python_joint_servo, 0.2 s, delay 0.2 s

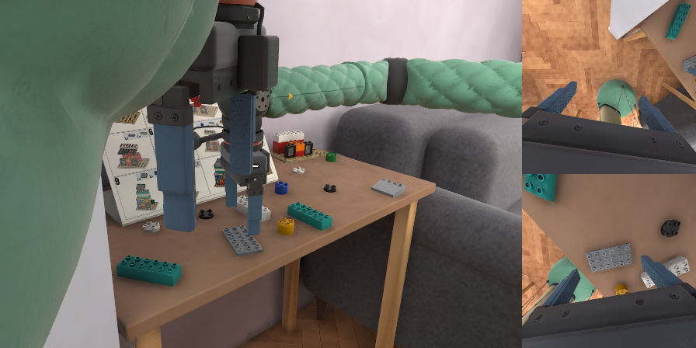R joints 87 15 -88 106 -93 91 -152, 640 158 799, 0 0 -100, 89 -45 0, 110. L joints 80 92 -52 141 113 -107 76, 406 434 995, 0 0 -100, 41 -91 0, 110. Torso joints 478. Base. Camera 177 645 1113, 62 -71 -34, -75 -66 3
right.servo_j([1.519, 0.260, -1.544, 1.845, -1.623, 1.591, -2.659])
right.gripper.move(0.110)
left.servo_j([1.399, 1.610, -0.908, 2.461, 1.965, -1.862, 1.331])
left.gripper.move(0.110)
torso.move(0.478)
base.move(0.000, 0.000, 0.000)

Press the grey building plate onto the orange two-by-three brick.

right.servo_j([1.485, 0.263, -1.574, 1.842, -1.664, 1.562, -2.663])
base.move(0.000, 0.000, -0.001)
